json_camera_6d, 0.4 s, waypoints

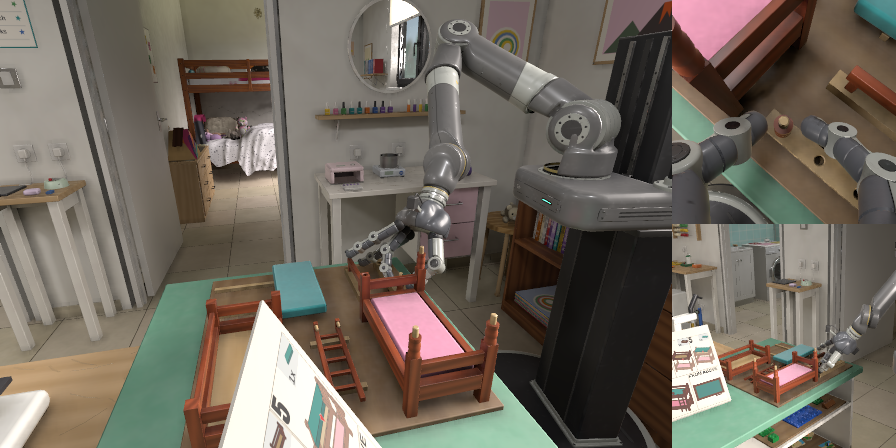R 139 114 765, -40 90 -18, -77 -21 61, 28, tips 0 -26 176, 30 125 157, 0 25 178, -30 123 159. Base. Camera 438, -2 -93 -36
{"arm": {"position": [0.139, 0.114, 0.765], "rotation": [-0.506, -0.382, -0.774, -0.766, -0.213, 0.606], "gripper": 0.028, "thumb": [0.000, -0.026, 0.176], "index": [0.030, 0.125, 0.157], "middle": [0.000, 0.025, 0.178], "ring": [-0.030, 0.123, 0.159]}, "base": [0.000, 0.000, 0.000]}

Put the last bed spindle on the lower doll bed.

{"arm": {"position": [0.139, 0.114, 0.765], "rotation": [-0.506, -0.382, -0.774, -0.767, -0.213, 0.606], "gripper": 0.011, "thumb": [0.000, -0.018, 0.175], "index": [0.030, 0.123, 0.158], "middle": [0.000, 0.014, 0.177], "ring": [-0.030, 0.124, 0.158]}, "base": [0.000, 0.000, 0.000]}
